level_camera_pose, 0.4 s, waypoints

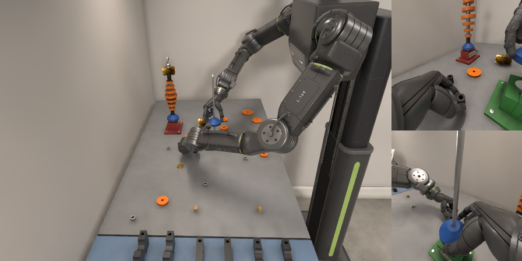R 52 549 1047, 12 82 -57, -98 0 -21, 35, tips 12 6 104, 13 70 105, 5 38 53, -9 36 47, -18 35 43. L -38 644 982, 31 82 48, 83 0 -55, 5, tips 13 -25 104, 14 -49 105, 5 -37 60, -8 -34 53, -18 -33 48. Base. Camera 663, -2 49 87, 100 4 0
R513637512512582443402500479035t500500500i500500500m500500500r500500500l500500500 L490661495531582548583500445005t500500500i500500500m500500500r500500500l500500500 B500500500

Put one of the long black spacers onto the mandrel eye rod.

R513649512512582444402500480021t500513499i501487499l501499501 L490661495531582547583501445000t501489497i501511496m500500495r500500498l500500498
